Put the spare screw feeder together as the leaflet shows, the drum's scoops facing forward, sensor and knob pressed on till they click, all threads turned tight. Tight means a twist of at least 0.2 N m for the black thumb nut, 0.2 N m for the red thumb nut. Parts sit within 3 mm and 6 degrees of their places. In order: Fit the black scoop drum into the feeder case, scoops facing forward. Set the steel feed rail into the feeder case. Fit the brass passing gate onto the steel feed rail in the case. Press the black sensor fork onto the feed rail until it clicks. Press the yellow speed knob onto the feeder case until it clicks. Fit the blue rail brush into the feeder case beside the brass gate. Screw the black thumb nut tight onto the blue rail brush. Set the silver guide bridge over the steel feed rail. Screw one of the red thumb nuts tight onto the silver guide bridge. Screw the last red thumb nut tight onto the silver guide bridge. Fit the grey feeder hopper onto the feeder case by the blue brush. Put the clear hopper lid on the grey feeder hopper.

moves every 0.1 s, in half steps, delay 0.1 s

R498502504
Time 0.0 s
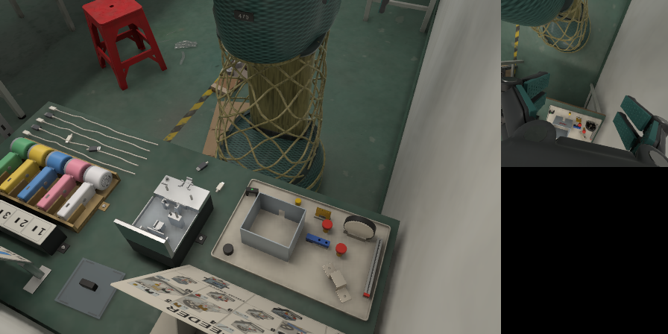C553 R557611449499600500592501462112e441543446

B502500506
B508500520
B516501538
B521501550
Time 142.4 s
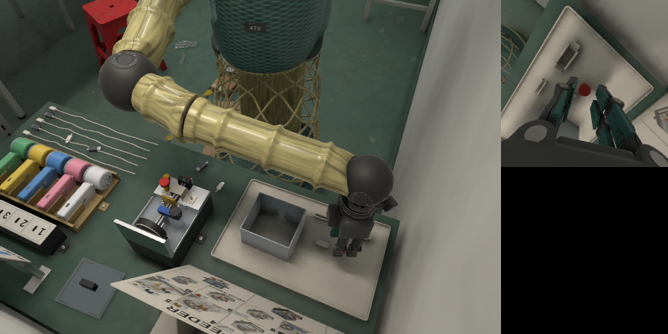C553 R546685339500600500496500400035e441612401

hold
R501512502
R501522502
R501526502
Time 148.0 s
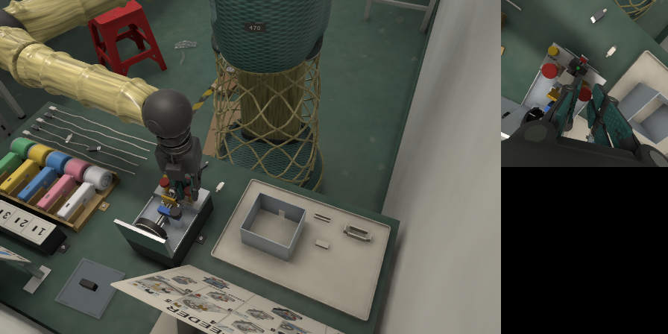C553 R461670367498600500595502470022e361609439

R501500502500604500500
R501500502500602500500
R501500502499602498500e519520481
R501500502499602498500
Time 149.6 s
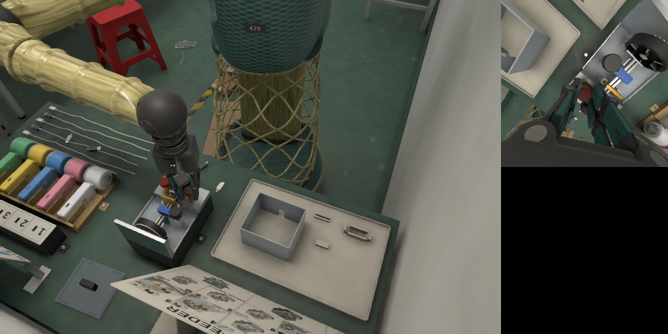C553 R461670367502600500402502521022e360607440

R501500502500602500500e517516479
R501500502498604501500
R501500502498602501500
R501500502500602500500e520514480
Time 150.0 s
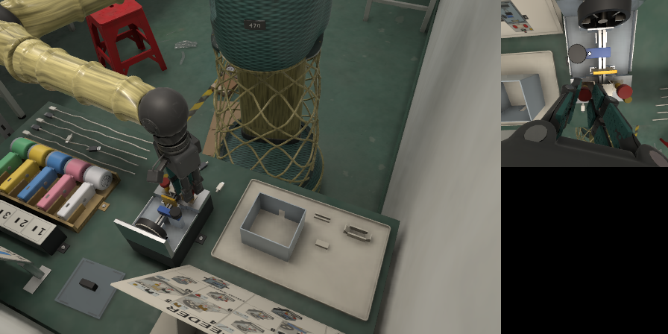C553 R461670367501600498444502583022e360606440

R501500502500602500500
R501500502500602500500e521518477
R501500502500592500500
R501500502498556501500
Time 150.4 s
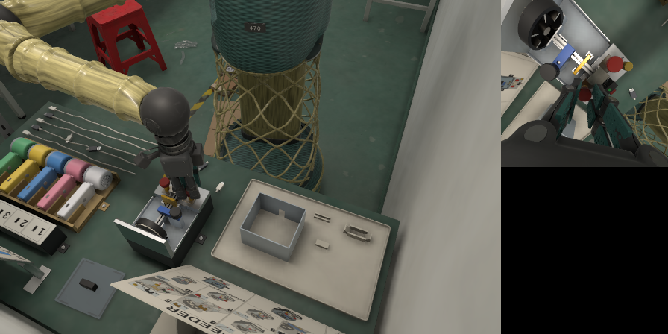C553 R461670367500600498514502599022e360606440

hold
hold
R501500502500500500510
R501500502500500500507
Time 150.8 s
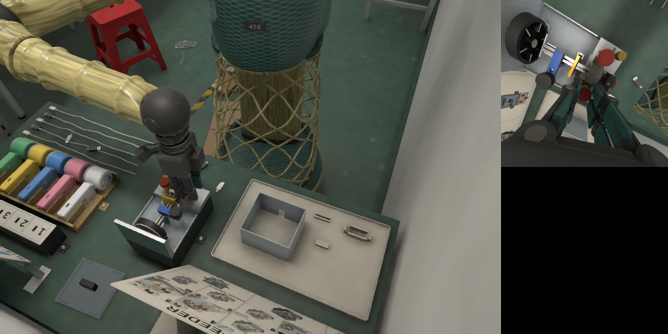C553 R461670367500600499523501597022e360605440

hold
hold
hold
R502500503498474501500
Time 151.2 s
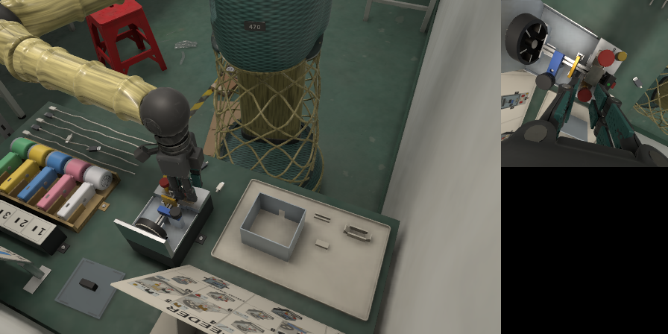C553 R461670367500600498523502597029e360605440

R502500503500432500500
R501500502500404500500e515520483
R501500502501396502500
R501500502501396502500e519524478
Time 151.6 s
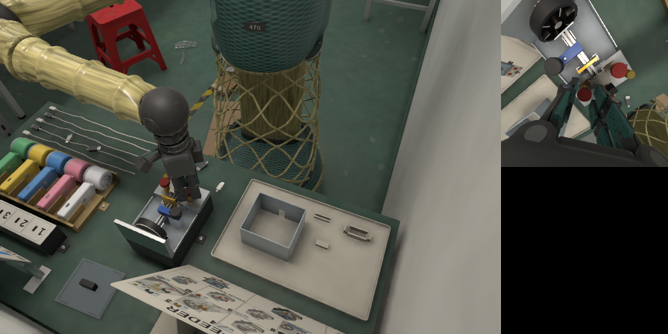C553 R461670368501600499462501592029e360605440

R503498501500398500500
R502502503500398500500
R501502502501396502500e521524477
R503500501501396502500
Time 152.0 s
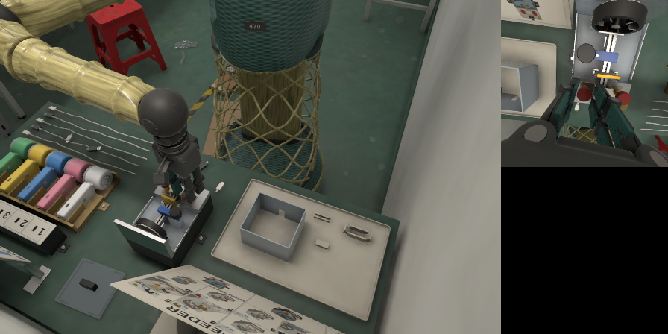C553 R460670367501600500408501540029e360606440

R503502501500396500500
R502500503498398501500e519516481
R502500503498398501500
R502500503501396502500e519522478
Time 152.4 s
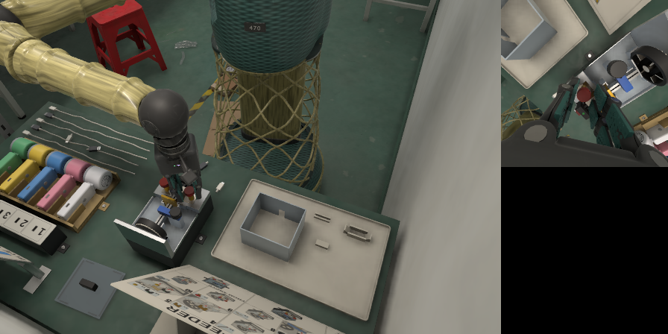C553 R461670367501600500406500465029e360607440

R503498501501396502500
R504502502500396500500e521522477
R502502503500398500500
R501500502498398501500
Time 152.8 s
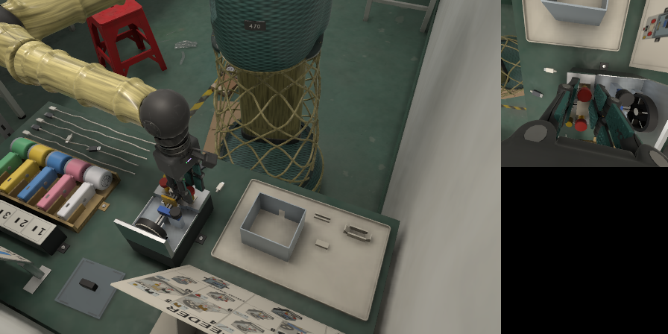C553 R461670367500600500458500409029e360607440

R501500502498396501500e517518482
R502498503500396500500
R502500503501396502500e519522478
R503500501500398500500
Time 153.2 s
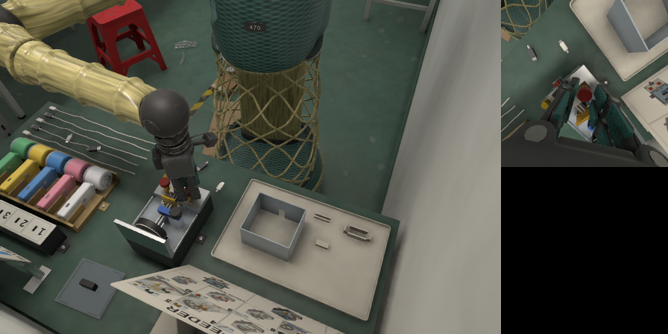C553 R460670367500600500533500406029e360607440

R504502502500398500500e520520480
R501502502500396500500
R501498502501396502500e519520478
R503496501498396501500
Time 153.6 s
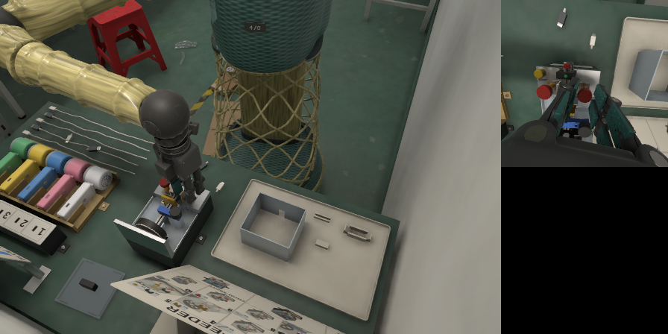C553 R460670367500600500590500456029e360608440

R504502502500398500500e517516482
R502504503501398502500
R501500502500396500500e519518481
R503496501500396500500
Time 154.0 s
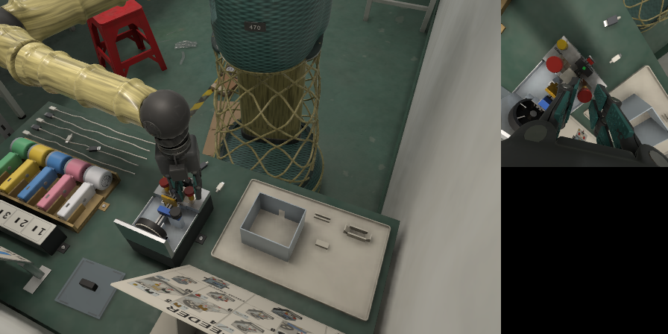C553 R461670367500600500595500531029e360608440

R502500503500398500483e517522479
R503500501498428501500
R501504502500470500500
R501504502500494500500
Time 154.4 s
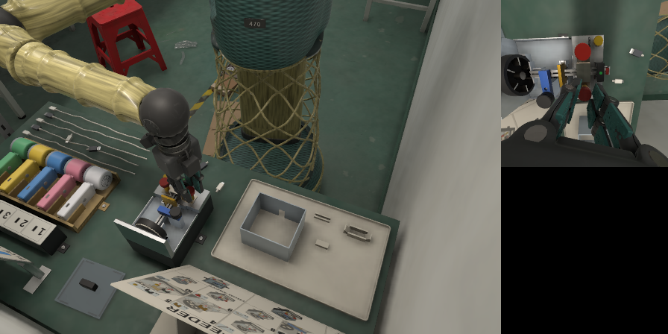C553 R461669367500600500567500574022e360608440

hold
R501504502500532500500
R501504502500574500500e520518480
R501504502500598500500
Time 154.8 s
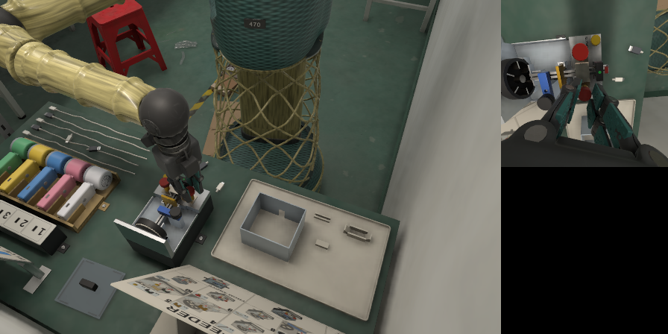C553 R461669367500600500583500555022e360608440

R501504502500604500500e517518482
R501504502500606500500
R501504502500606500500e517518479
R501504502500606500500
